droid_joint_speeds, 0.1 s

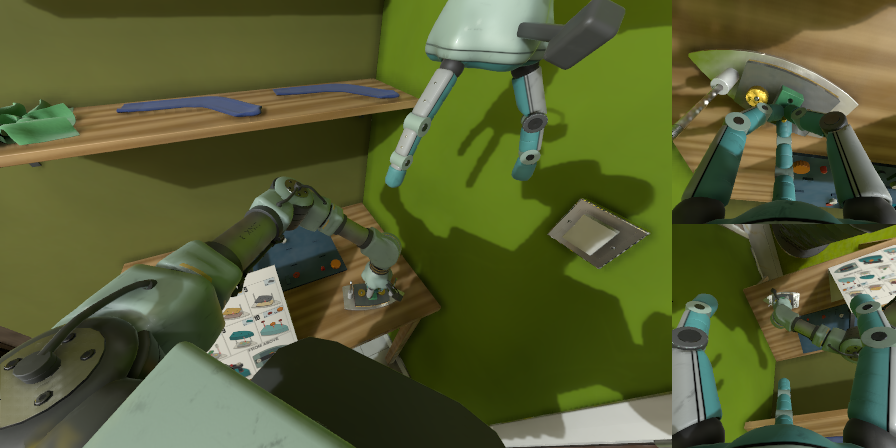R joints 160 -2 -133 83 -43 98 108, 383 24 619, 0 0 -100, 0 100 0, 142, tips 0 -82 147, 71 41 147, -71 41 147. L joints 78 15 -119 82 96 -68 90, 507 88 52, 6 4 -100, -100 6 -6, 0, tips 0 8 146, 7 -4 146, -7 -4 146. Torso joints 462. Base. Camera 101 35 746, 65 30 -70, 42 -91 0

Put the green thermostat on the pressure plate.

[0.00, 0.00, 0.00, 0.00, 0.00, 0.00, 0.00, 0.00, 0.000, 0.000, 0.000, 0.000, 0.000, 0.000, 0.000, 0.000, 0.000, 0.00, 0.00, 0.00, 0.00, 0.00, 0.00, 0.00, 1.00, 0.000, 0.050, 0.030, 0.080, -0.040, 0.050, -0.090, -0.040, 0.060, 0.000, 0.000, 0.000, 0.00]
